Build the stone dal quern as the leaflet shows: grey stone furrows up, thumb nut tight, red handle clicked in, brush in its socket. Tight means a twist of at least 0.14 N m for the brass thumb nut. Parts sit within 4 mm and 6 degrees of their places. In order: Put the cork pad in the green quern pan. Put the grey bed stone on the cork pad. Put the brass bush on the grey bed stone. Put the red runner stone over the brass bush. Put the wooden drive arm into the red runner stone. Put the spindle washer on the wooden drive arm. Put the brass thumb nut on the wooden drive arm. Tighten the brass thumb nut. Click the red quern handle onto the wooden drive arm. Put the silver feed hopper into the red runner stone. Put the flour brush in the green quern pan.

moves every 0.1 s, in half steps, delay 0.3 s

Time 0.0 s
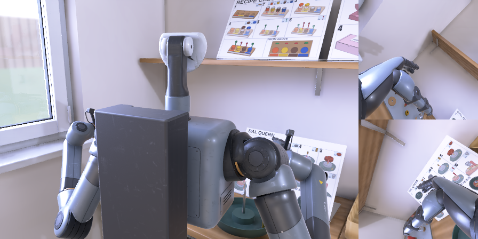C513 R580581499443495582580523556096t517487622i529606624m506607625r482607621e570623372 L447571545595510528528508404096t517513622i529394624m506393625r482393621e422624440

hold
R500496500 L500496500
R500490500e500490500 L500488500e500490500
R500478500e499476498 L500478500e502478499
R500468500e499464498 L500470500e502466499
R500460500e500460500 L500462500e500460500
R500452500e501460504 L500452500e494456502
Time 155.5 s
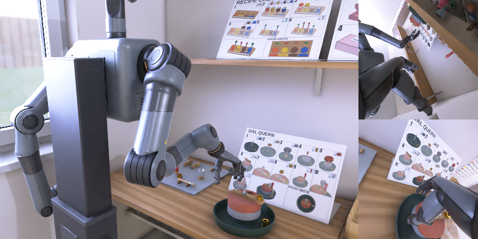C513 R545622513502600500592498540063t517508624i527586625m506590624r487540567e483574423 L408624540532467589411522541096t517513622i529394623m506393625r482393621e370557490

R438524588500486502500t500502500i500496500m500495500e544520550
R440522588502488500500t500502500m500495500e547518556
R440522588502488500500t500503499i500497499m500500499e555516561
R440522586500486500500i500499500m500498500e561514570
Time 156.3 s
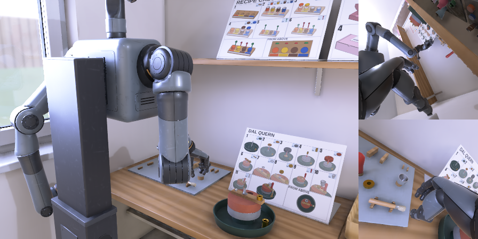C513 R518632551503600501582497558034t517522623i526572624m506573624r487540567e503582448 L408624540532467589411522541096t517513622i529394623m506393625r482393621e370557490

R458514557500490502500
R470510541502494502500
R480506527502496502500
R490502516
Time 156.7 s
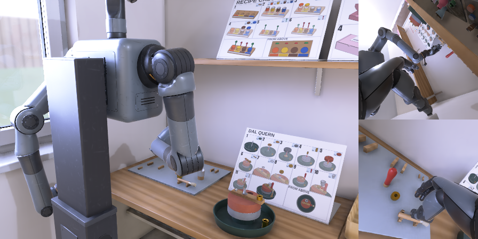C513 R507636567503600501576497564034t517522624i526572625m506572625r487540567e507581464 L408624540532467589411522541096t517513622i529394623m506393625r482393621e370557490

hold
hold
hold
hold
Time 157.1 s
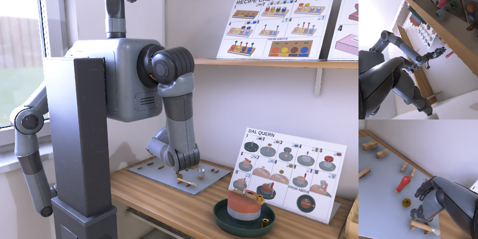C513 R503637573502600502575497566034t517522624i526572625m506572625r487540567e505581468 L408624540532467589411522541096t517513622i529394623m506393625r482393621e370557490

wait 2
R495512507
R490524514498498500500
R490530516
R492528513
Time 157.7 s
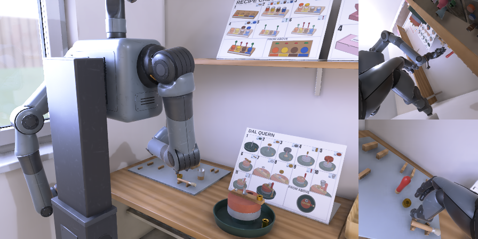C513 R503638573502600502575497566034t517522624i526572625m506572625r487540567e505581469 L408624540532467589411522541096t517513622i529394623m506393625r482393621e370557490

R493522509
R497514505
R498506502
hold
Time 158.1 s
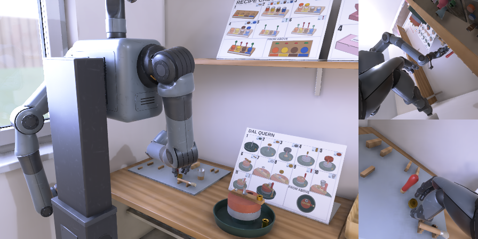C513 R501644576502600501574498567034t517522624i526572625m506572625r487540567e503580473 L408624540532467589411522541096t517513622i529394623m506393625r482393621e370557490

R500500500
hold
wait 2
R500502500
R500504500
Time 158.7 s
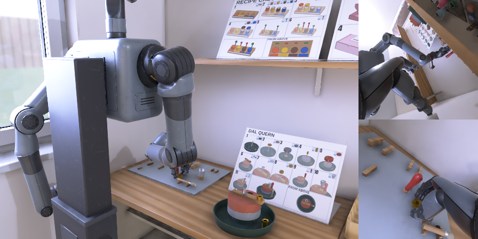C513 R500645576502600502574497567034t517522624i526572625m506572625r487540567e503580473 L408624540532467589411522541096t517513622i529394623m506393625r482393621e370557490

hold
R500502500
R500502500
R500502500
hold
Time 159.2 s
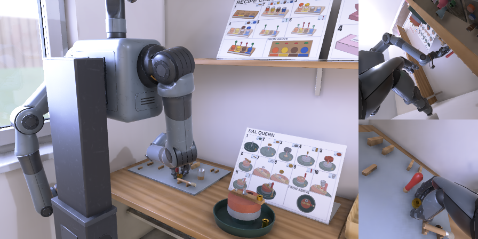C513 R500646576502600501574497567034t517522624i526572625m506572625r487540567e503580473 L408624540532467589411522541096t517513622i529394623m506393625r482393621e370557490

hold
hold
R500502500
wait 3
Rt500499499
hold
hold
R500502500
hold
hold
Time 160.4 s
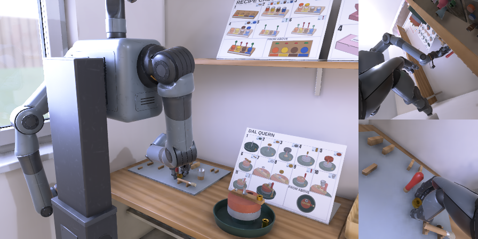C513 R500646576502600502574498567034t517521623i526572625m506572625r487540567e503580473 L408624540532467589411522541096t517513622i529394623m506393625r482393621e370557490

Rt500500501
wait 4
Rt500505500i500495500m500495500
hold
Rt500506500i499495500m500495500
Rt500506500i499494500m500495500
Rt500506500i499494500m500495500
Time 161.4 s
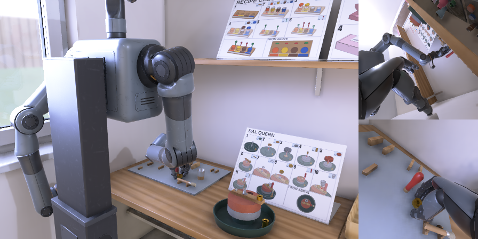C513 R500646576502600501574498567029t517524624i525568625m506569625r487540567e503580473 L408624540532467589411522541096t517513622i529394623m506393625r482393621e370557490

Rt500506500i499494500m500495500
Rt501503499i500498500m500499500
Rt501509498i500497499m500498499r500500499
Rt502514496i500495498m500496498r500500497
